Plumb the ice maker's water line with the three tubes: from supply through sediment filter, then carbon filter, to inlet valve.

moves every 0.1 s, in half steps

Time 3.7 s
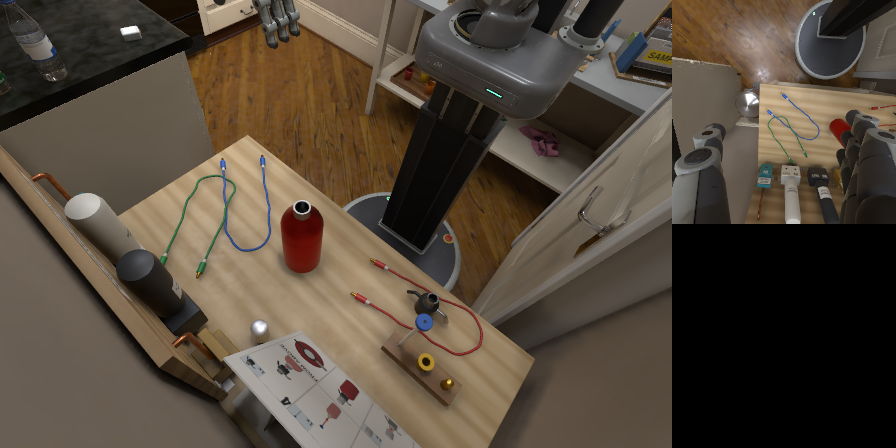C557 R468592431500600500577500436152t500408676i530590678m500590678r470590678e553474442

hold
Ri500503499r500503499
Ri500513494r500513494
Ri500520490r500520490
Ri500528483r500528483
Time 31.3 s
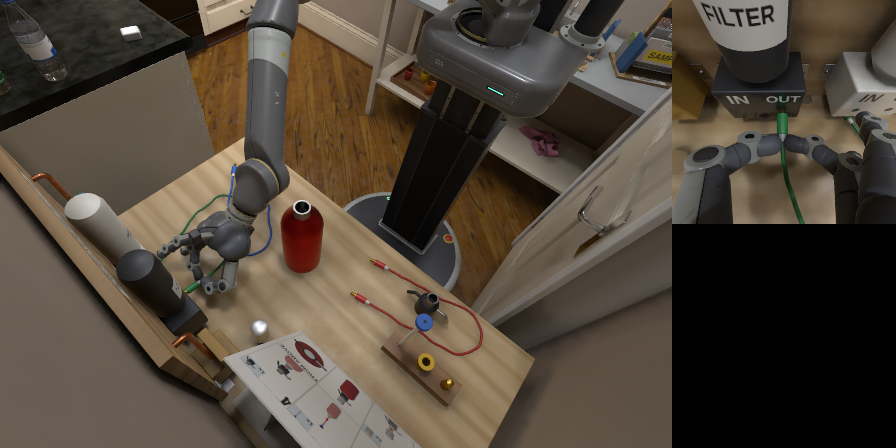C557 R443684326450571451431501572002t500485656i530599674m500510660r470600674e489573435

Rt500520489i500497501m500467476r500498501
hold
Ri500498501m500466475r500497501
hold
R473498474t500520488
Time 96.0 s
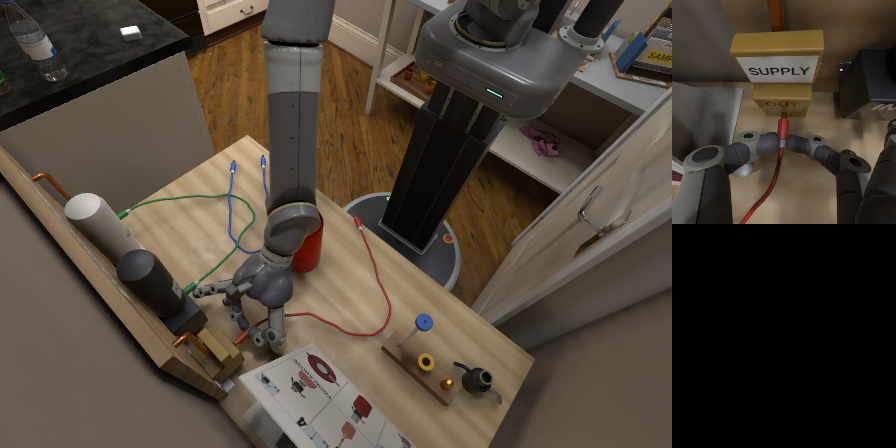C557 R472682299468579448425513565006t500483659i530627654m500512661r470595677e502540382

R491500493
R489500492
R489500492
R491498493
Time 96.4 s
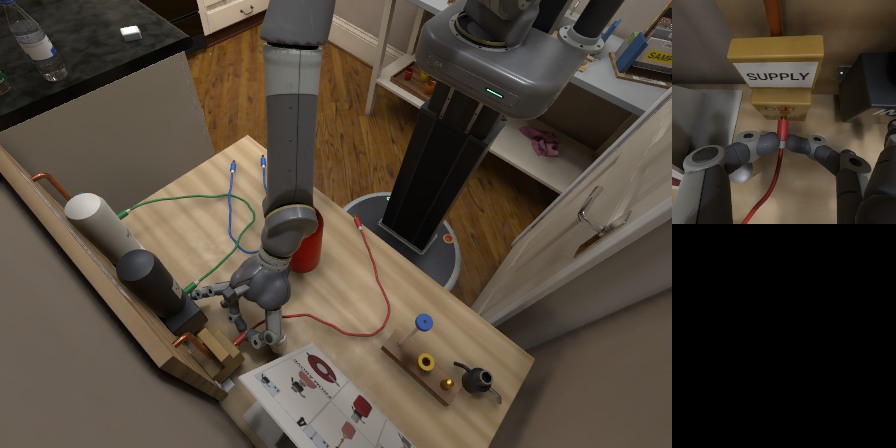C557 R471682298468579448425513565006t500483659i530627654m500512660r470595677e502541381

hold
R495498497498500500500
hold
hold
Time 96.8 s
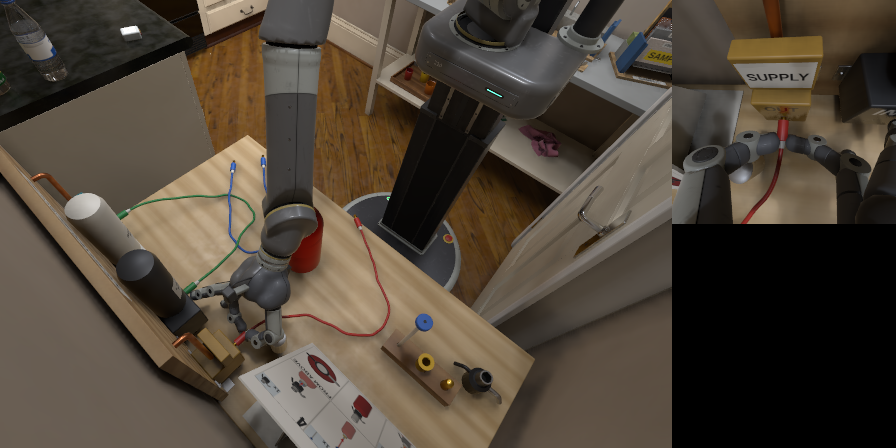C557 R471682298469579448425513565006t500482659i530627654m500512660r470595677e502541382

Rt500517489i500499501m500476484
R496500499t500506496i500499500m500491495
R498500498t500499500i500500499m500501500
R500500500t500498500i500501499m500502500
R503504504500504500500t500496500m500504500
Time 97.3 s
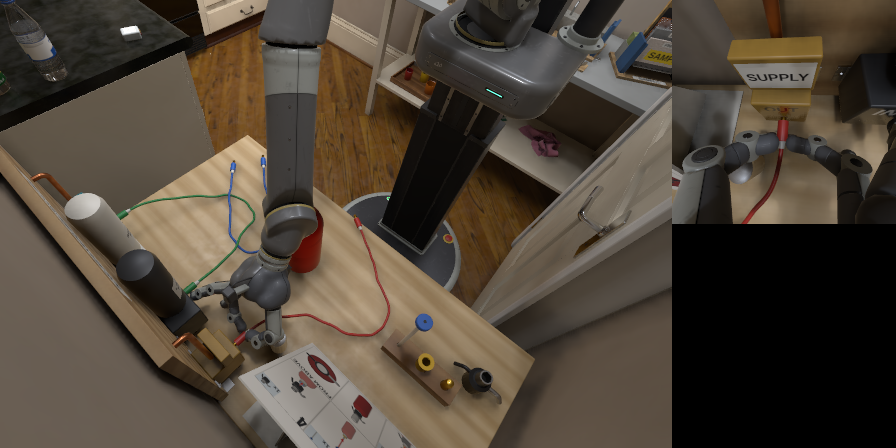C557 R471682298468579448425513565008t500481659i530627654m500513660r470595677e502541382

R508510509500508500500t500496500m500504500
R512512510500510500500
R511510506500508500500t500499499i500499501m500502500r500509496
R509506503t500501499i500498502m500501500r500517491
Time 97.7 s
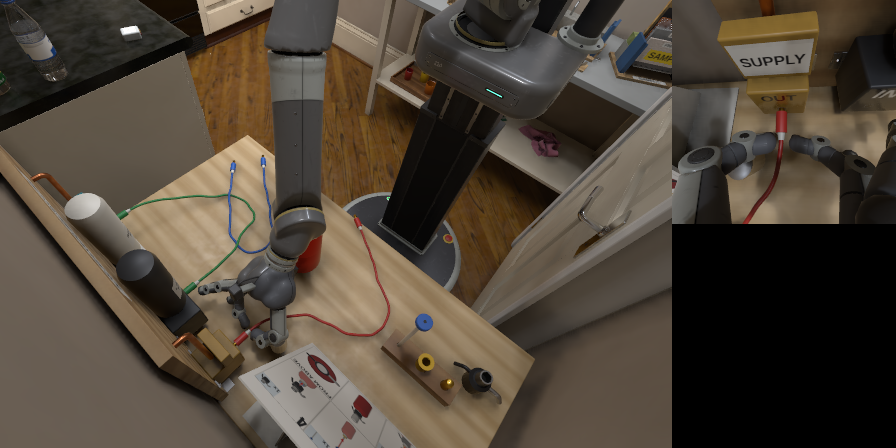C557 R473684300465579450429513570015t500478659i530627654m500516660r470600675e503542380

R504502501500502500500t500502499r500521487
Rt500502499i500498502r500517488
Rt500502500r500513489
Rt500505500m500496500r500509492
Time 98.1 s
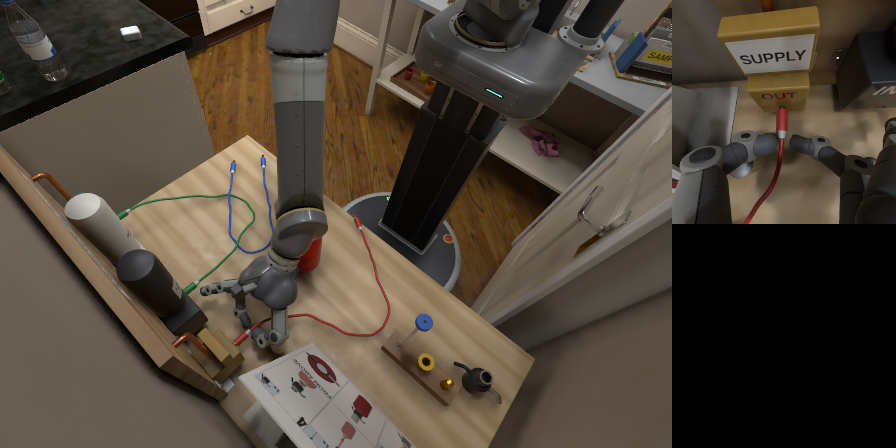C557 R473684300465579450430513570013t500480658i530625656m500517660r470620661e503542380

R500500500t500505500m500495500r500506495
R502502500t500505500m500495500
Rt500505500m500495500
Rm500495500
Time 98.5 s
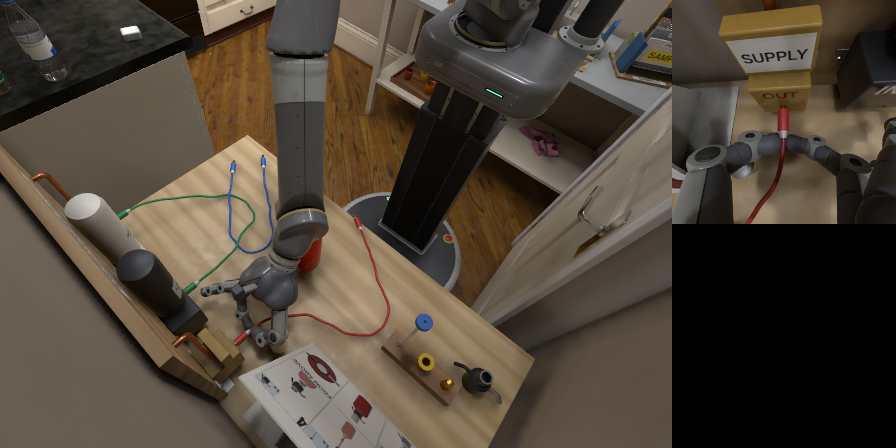C557 R473685300465579450430513570004t500485659i530625657m500512661r470625657e503542380

R498500498t500505499m500494499
R495500497t500500499m500494499
R491498495t500508495i500497503m500487492r500498502
R489498492t500516490i500493506m500476483r500495505
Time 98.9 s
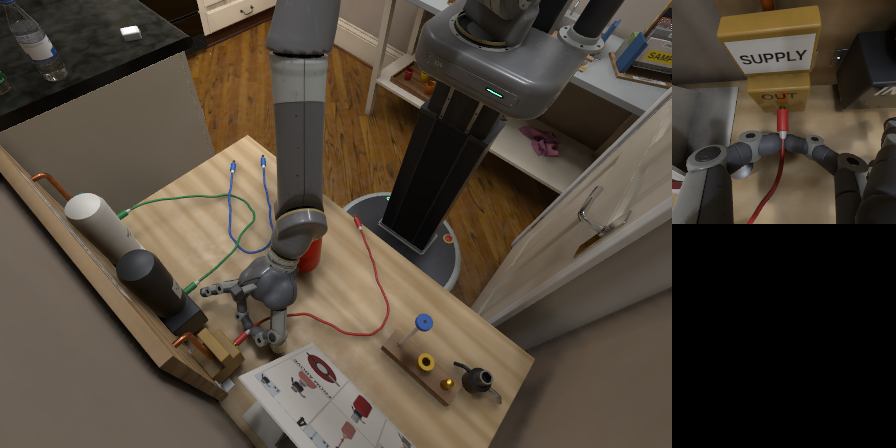C557 R473685300465579450430513570001t500486658i530624658m500509660r470624658e503542379

R486496488t500522485i500493506m500468474r500492507
R486496486i500492506m500469476r500492507
Ri500492506r500492506
Rt500519488i500492506r500492506
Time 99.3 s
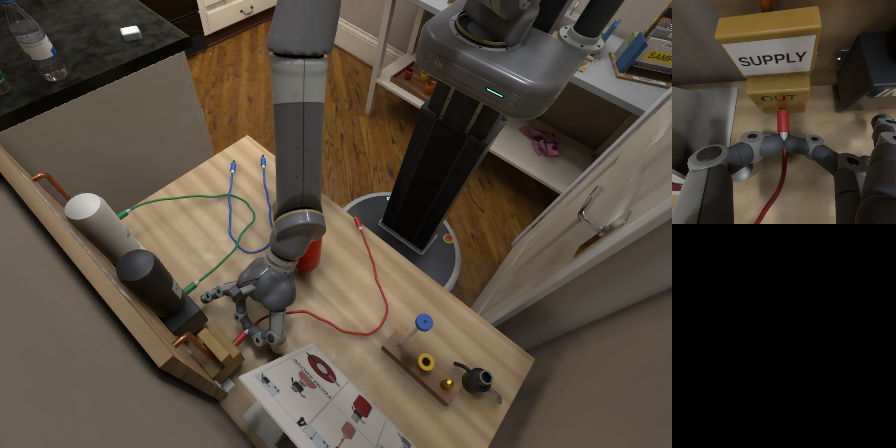C557 R472685300465579450430513570000t500488656i530614666m500509658r470614666e503542379

Ri500492505m500470478r500493505
Ri500492505r500493505
Ri500492505r500496503
R486494486i500492505
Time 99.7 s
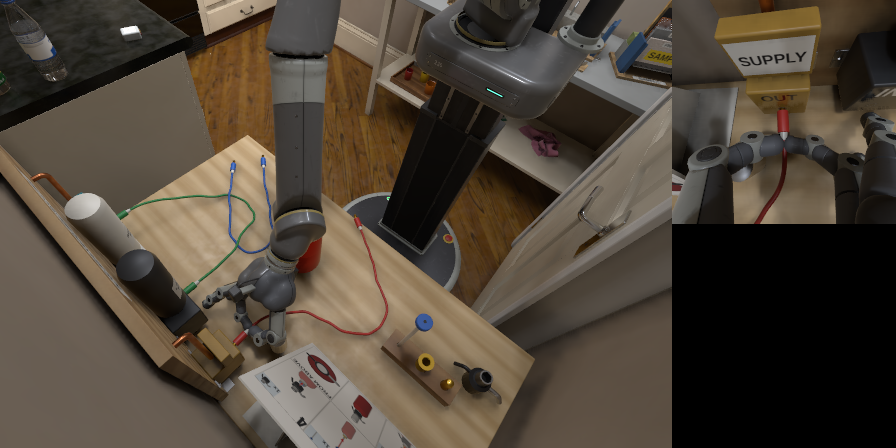C557 R472685300465579450430513570000t500488656i530604672m500509658r470607671e503542379

R485494484i500492504r500500499
R481494483
R478494479
R479494481i500496501
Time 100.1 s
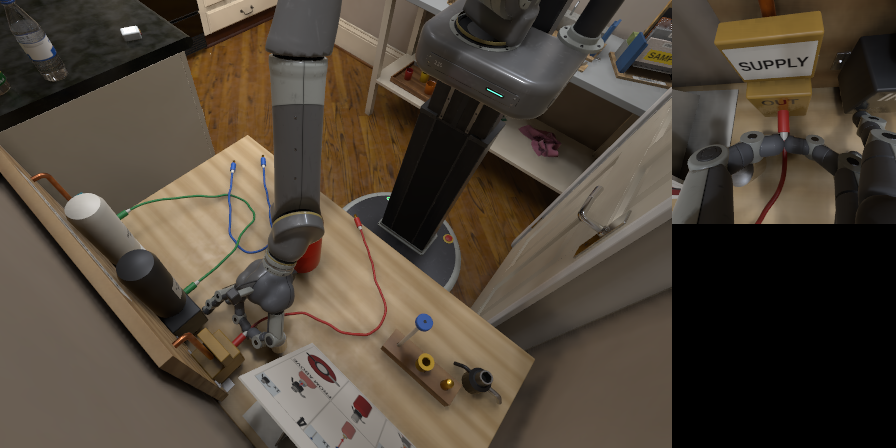C557 R472685299465579450430514570000t500488656i530597675m500509658r470602674e503542378

R474492480
R472492476
R471492474
hold
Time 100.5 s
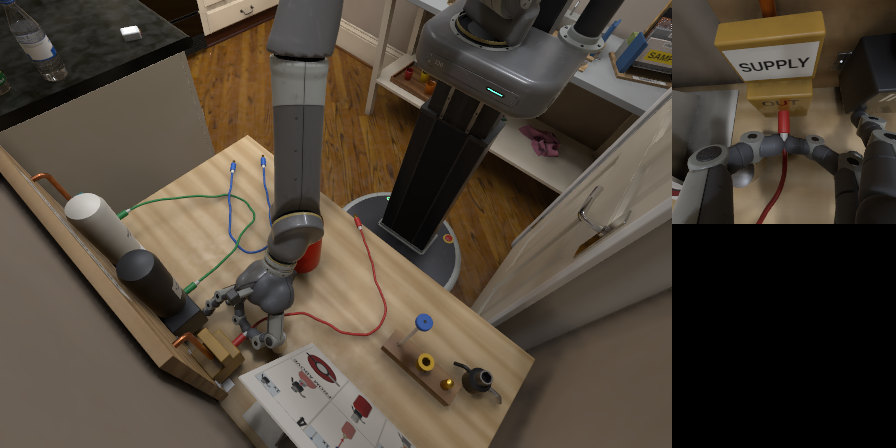C557 R472685298466580450430514570000t500488656i530595675m500509658r470602674e504543378

R469490475
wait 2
R479490483t500516491i500501500m500473483r500508495
R488490490t500504497i500512494m500489493
R495492497t500490501i500523487m500509500r500515489
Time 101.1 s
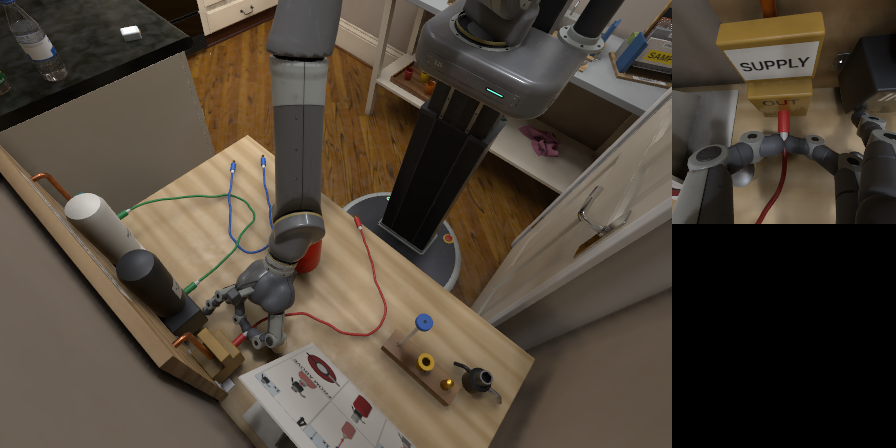C557 R472685298465579450430513570000t500487656i530598674m500509658r470606672e503542378

R502488502t500484503i500521487m500516502r500518486
R506472509t500484503i500516489m500517502r500516487
R510454521502504500500t500490502i500510492m500511502r500513489
R501438540504516499500t500496500m500504501
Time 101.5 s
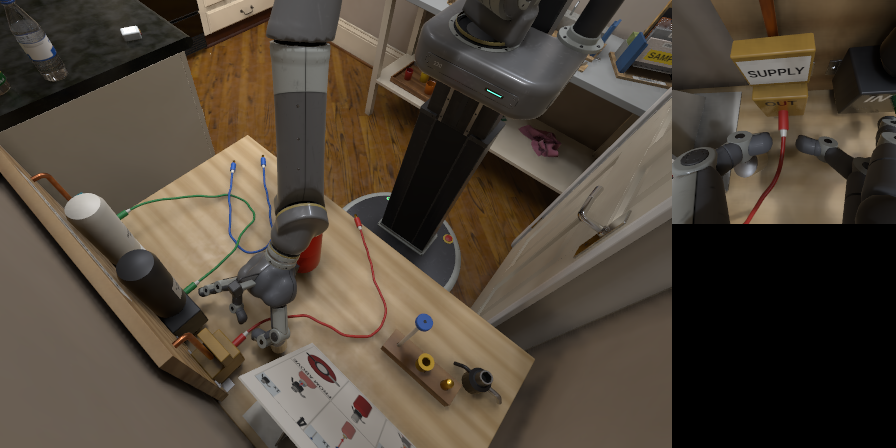C557 R473680300464579450430513570027t500474658i530620661m500524660r470620662e504536380

R492432562508532499500
R477444579510548500500m500499500
R468462586514558500500t500501500
R463478585514558500500
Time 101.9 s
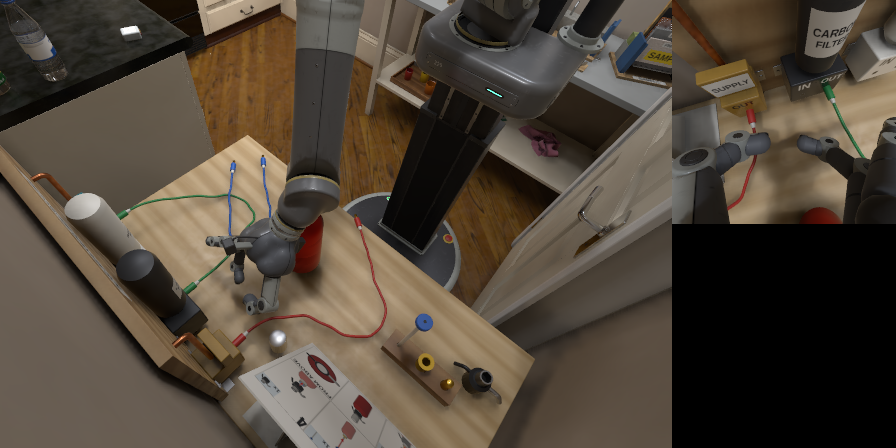C557 R468667318451582470458508590031t500472658i530624657m500526660r470623658e516519375

R466484577512554498500
R470490574510550498500
R471494572510548498500e560498444
R475498569508548499500e536506462
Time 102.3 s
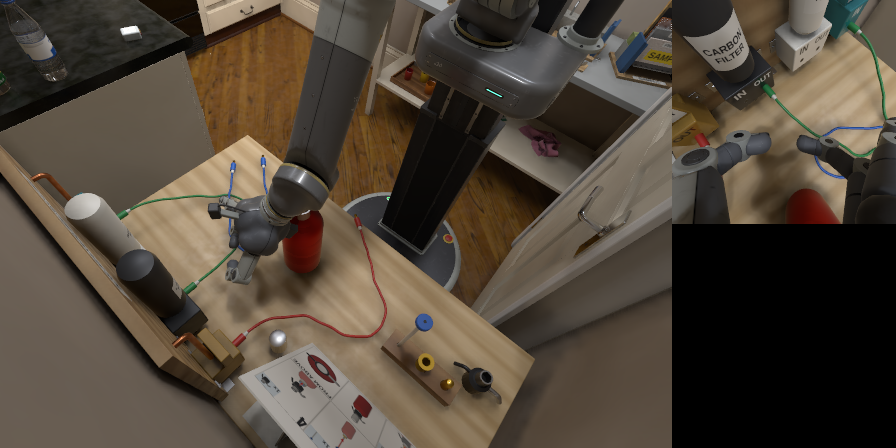C557 R461665335446584496495502600030t500472658i530625657m500526660r470623658e528516365

R476498565508548501500e492508501
R473502583508552499500e463512524
R472508602508560497500e458518529
R473512608508566497500e456526528
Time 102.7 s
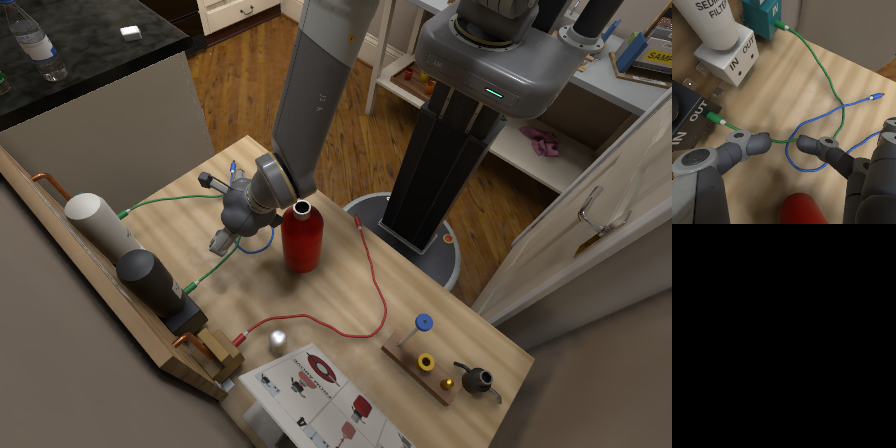C557 R456665353450584521535497594030t500472658i530625657m500526660r470623658e523518368

R476514609508570499500e452532530
R474516614508570499500e451536532
R475520618506568497500
R477522617506568497500
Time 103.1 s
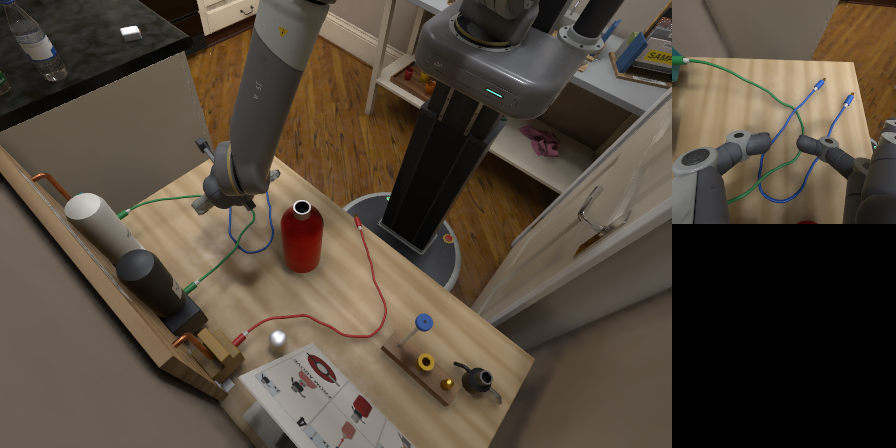C557 R451668376467583544573493568030t500472658i530625657m500526660r470623658e512525375

R478526615506566497500
R479536607506562497500e441564560
R481548594506554497500e438574577
R487552569504538497500e447572574
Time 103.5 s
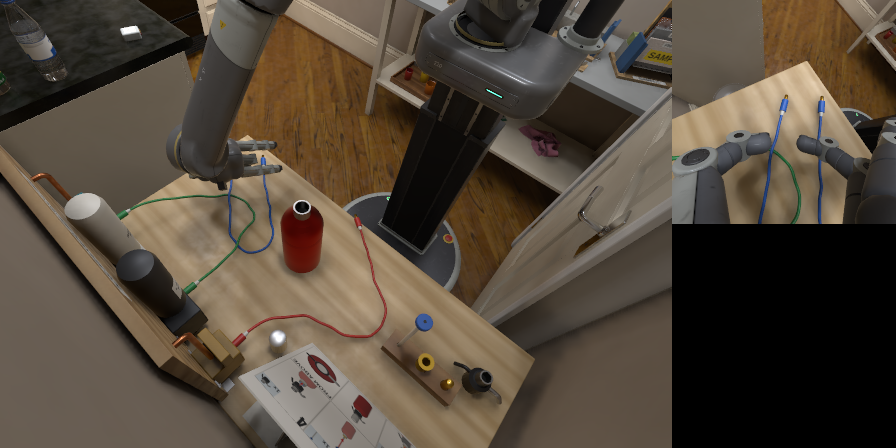C557 R447676403498582558597489520030t500472658i530625657m500526660r470623658e499539389

R492550540502522500500e464562555
R496536515e482540527
R501516504500502500500
hold
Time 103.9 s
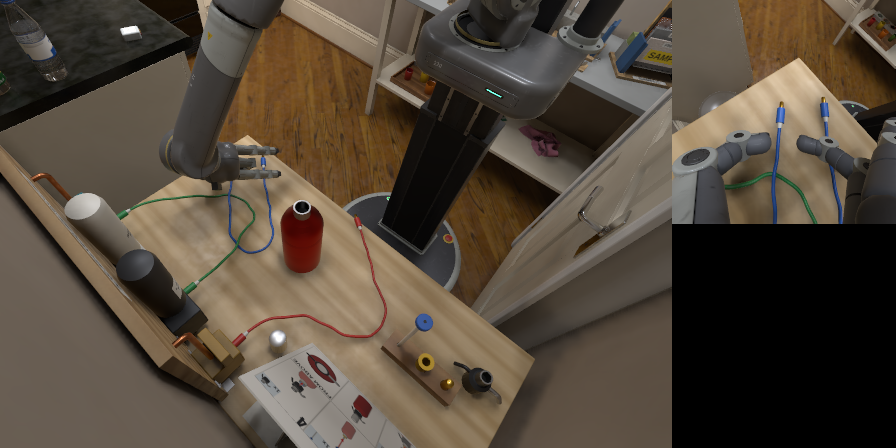C557 R446684408504581558599488510030t500472658i530625657m500526660r470623658e494548397

R500500500
hold
R498504512498502502500t500504500m500495500r500501498e493500521
R498510537492506503500e485496555
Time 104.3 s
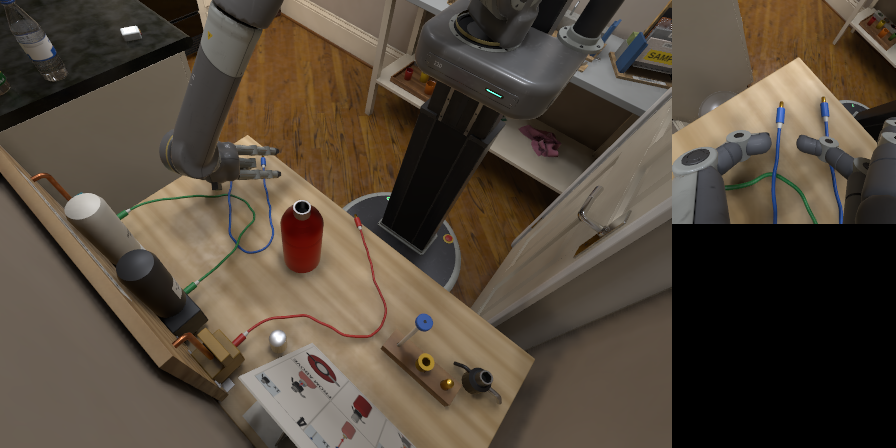C557 R446684409504581558599488509028t500473658i530625657m500525660r470623659e494548399

R497522545490506502500t500504500m500495500
R497536531494504501500t500504500m500495500
R500542510498502500500m500495500
R500536502t500503500m500495500
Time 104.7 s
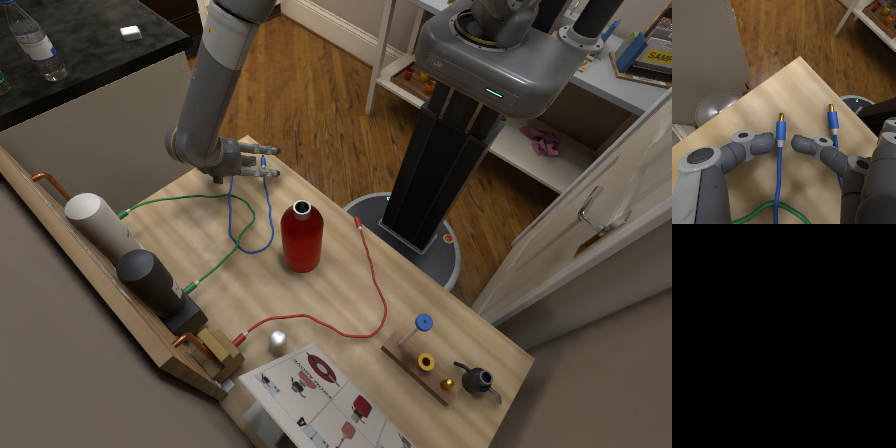C557 R445691415506584554599489506017t500478658i530625657m500518660r470619662e491552406

R500526502t500504500m500495500
R500514502t500504500m500495500
R500506500t500504500m500495500
Rt500505500m500495500
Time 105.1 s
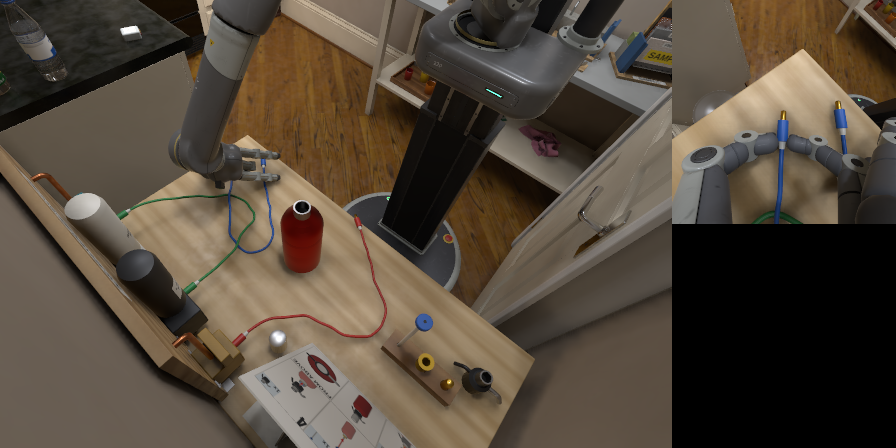C557 R445695416506584554599489506009t500481659i530625657m500513661r470619662e491556405

Rt500502498i500499500m500495497r500505496
Ri500498502r500503497
Rt500504497i500498502m500493496r500502498
Ri500496504r500501499
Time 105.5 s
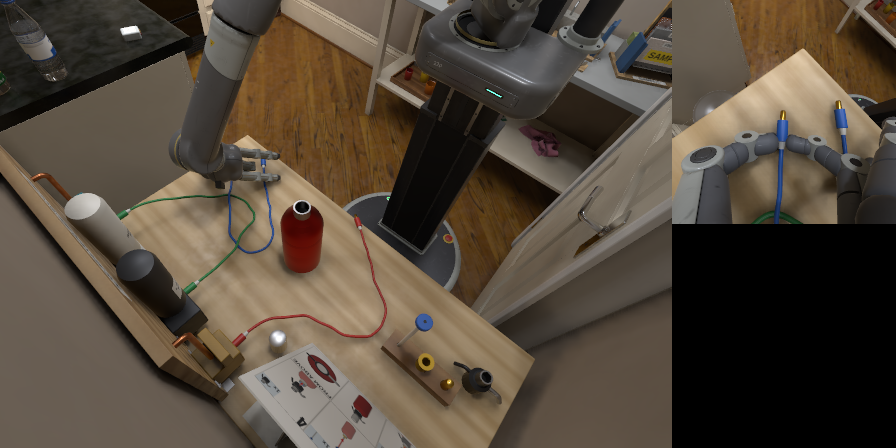C557 R445695416505584554599490506008t500481658i530623658m500512660r470620661e491556405

Ri500498502
hold
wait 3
R500498500
hold
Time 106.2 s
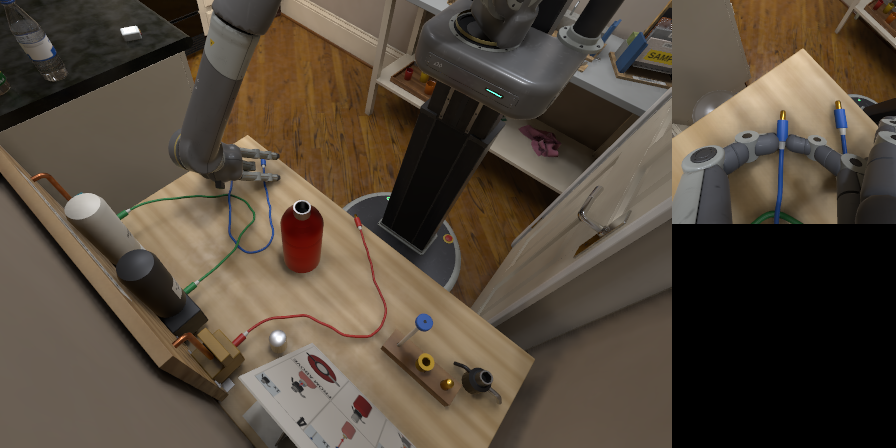C557 R446695416506584554599489506007t500482658i530621660m500512660r470619662e491556405

R500498500
R500496500i500499501m500493497r500501499
Rt500505498m500492496
R500496500
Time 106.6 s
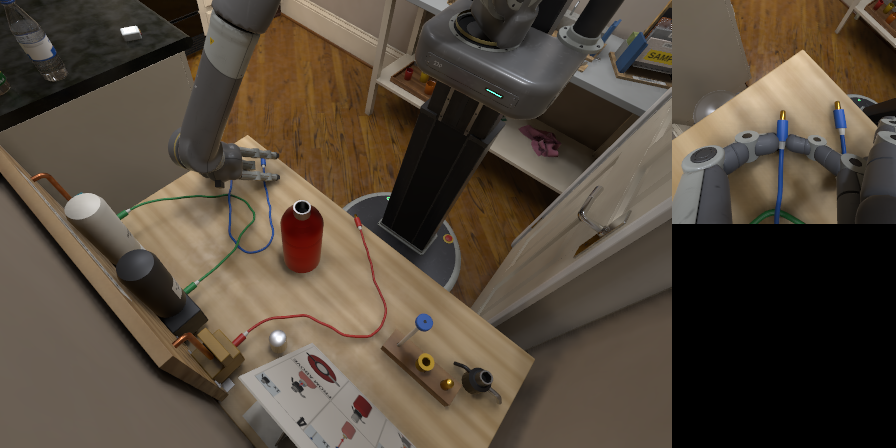C557 R445695416505584554599490506007t500482658i530621661m500512660r470617663e491555405

Rt500506497i500498501m500490495r500502498
R500496500
Rt500507496i500499501m500489494r500502498
R500496500i500495504m500488493
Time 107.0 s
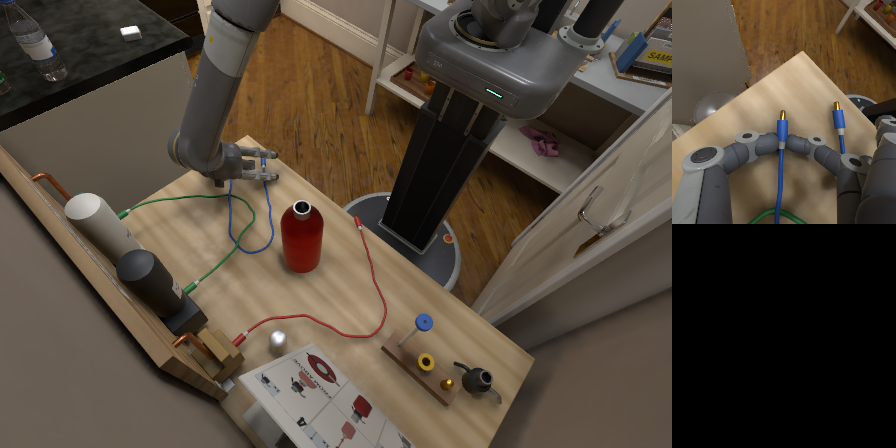C557 R445694416505584554599490506007t500482658i530619662m500512661r470615665e491554406

hold
R500496500t500508495i500498501m500487492r500503497
R500496500t500509495i500499501m500486492
R500496500i500498501m500485491r500504497
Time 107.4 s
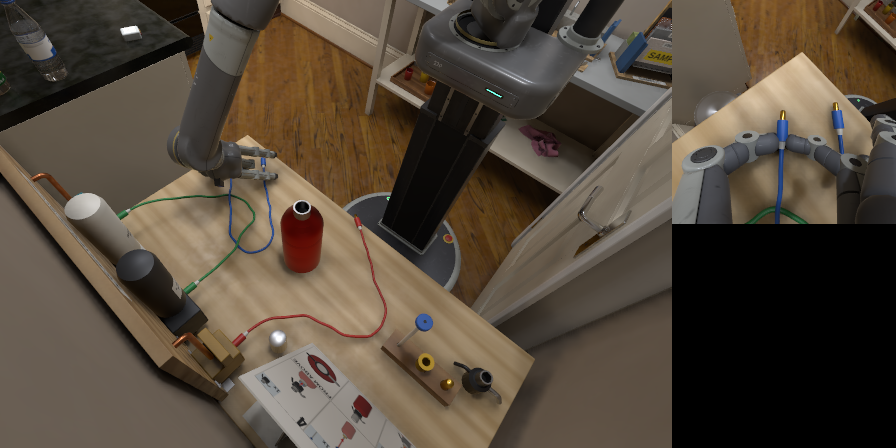C557 R445693416505584554599490506007t500482658i530615665m500512661r470612667e491554406

R502496500
R500492500t500510494i500499500m500484490r500504497
R500474498502498500500t500511494i500497502m500483490
R497452496506496499500
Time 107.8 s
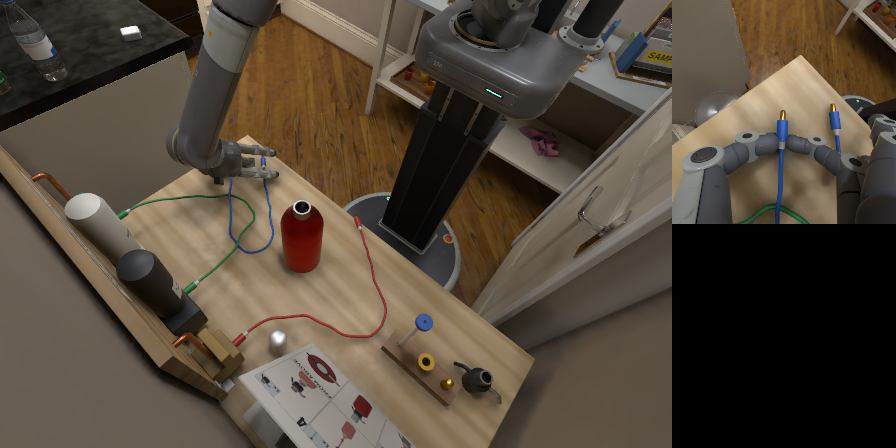C557 R445690416505584554599489507007t500482658i530612666m500512661r470615665e491551405

R496424490510492498500t500512494i500496502m500482489
R496406488516486497500t500512493i500497502m500481488r500500499
R495392483522482496500
R495386481524478496500t500513493i500499501m500479487
